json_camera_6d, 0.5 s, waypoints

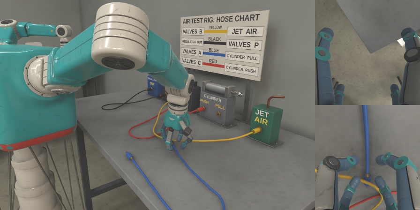R 59 126 757, -3 87 48, -86 -27 44, 40, tips 0 -27 123, 27 0 123, 0 27 123, -27 0 123. L -496 -190 1282, 1 95 32, 74 21 -64, 126, tips 0 73 123, 73 0 123, 0 -73 123, -73 0 123. Base. Camera 385, -1 -95 -31
{"right": {"position": [0.059, 0.126, 0.757], "rotation": [-0.514, 0.404, -0.757, -0.858, -0.269, 0.439], "gripper": 0.040, "thumb": [0.000, -0.027, 0.123], "index": [0.027, 0.000, 0.123], "middle": [0.000, 0.027, 0.123], "ring": [-0.027, 0.000, 0.123]}, "left": {"position": [-0.496, -0.190, 1.282], "rotation": [0.672, -0.238, 0.701, 0.740, 0.207, -0.640], "gripper": 0.126, "thumb": [0.000, 0.073, 0.123], "index": [0.073, 0.000, 0.123], "middle": [0.000, -0.073, 0.123], "ring": [-0.073, 0.000, 0.123]}, "base": [0.000, 0.000, 0.000]}

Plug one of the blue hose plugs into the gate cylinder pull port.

{"right": {"position": [0.053, 0.136, 0.779], "rotation": [-0.514, 0.404, -0.757, -0.857, -0.268, 0.439], "gripper": 0.040, "thumb": [0.000, -0.027, 0.123], "index": [0.027, 0.000, 0.123], "middle": [0.000, 0.027, 0.123], "ring": [-0.027, 0.000, 0.123]}, "left": {"position": [-0.496, -0.190, 1.282], "rotation": [0.672, -0.238, 0.701, 0.740, 0.207, -0.640], "gripper": 0.126, "thumb": [0.000, 0.073, 0.123], "index": [0.073, 0.000, 0.123], "middle": [0.000, -0.073, 0.123], "ring": [-0.073, 0.000, 0.123]}, "base": [0.000, 0.000, 0.000]}
